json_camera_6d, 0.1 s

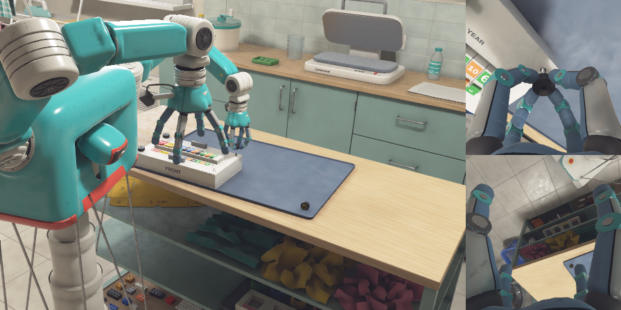R -85 -22 1001, -4 91 41, 25 -38 89, 126, tips 0 -73 123, 72 0 123, 0 72 123, -72 0 123. L 12 -33 1697, -3 91 41, 40 -36 84, 19, tips 0 17 121, 16 0 121, 0 -16 121, -16 0 121. Base. Camera 756, 4 -91 -40
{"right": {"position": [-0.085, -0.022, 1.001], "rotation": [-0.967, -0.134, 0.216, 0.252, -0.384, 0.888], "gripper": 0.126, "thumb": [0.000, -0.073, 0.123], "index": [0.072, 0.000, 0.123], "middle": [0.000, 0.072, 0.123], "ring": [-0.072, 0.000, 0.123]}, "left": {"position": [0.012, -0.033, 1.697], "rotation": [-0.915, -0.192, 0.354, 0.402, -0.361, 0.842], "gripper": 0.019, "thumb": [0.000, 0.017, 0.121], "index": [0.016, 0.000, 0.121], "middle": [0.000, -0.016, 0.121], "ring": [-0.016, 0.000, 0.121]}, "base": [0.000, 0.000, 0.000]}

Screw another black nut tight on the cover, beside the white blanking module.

{"right": {"position": [-0.085, -0.022, 1.001], "rotation": [-0.967, -0.134, 0.217, 0.252, -0.384, 0.888], "gripper": 0.126, "thumb": [0.000, -0.073, 0.123], "index": [0.072, 0.000, 0.123], "middle": [0.000, 0.072, 0.123], "ring": [-0.072, 0.000, 0.123]}, "left": {"position": [0.012, -0.030, 1.697], "rotation": [-0.982, -0.107, 0.155, 0.185, -0.395, 0.900], "gripper": 0.005, "thumb": [0.000, 0.008, 0.117], "index": [0.001, 0.000, 0.113], "middle": [0.000, -0.001, 0.113], "ring": [-0.001, 0.000, 0.114]}, "base": [0.000, 0.000, 0.000]}
